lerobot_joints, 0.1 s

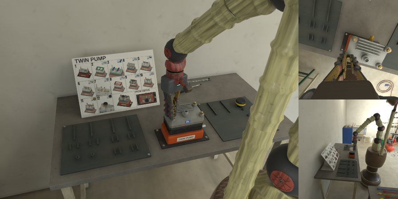R joints -27 -3 32 104 0 47 1, 450 210 973, 0 0 -100, 43 -90 0, 12. Torso joints 175. Base. Camera -275 417 1582, 80 -12 -59, -15 -99 0
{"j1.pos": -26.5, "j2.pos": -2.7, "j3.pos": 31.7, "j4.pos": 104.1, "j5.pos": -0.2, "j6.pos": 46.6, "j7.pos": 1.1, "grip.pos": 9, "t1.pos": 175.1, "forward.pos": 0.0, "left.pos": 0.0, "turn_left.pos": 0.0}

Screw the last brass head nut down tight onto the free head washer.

{"j1.pos": -26.0, "j2.pos": -2.9, "j3.pos": 31.7, "j4.pos": 104.3, "j5.pos": -0.2, "j6.pos": 46.8, "j7.pos": 29.6, "grip.pos": 5, "t1.pos": 175.1, "forward.pos": 0.0, "left.pos": -0.1, "turn_left.pos": 0.0}
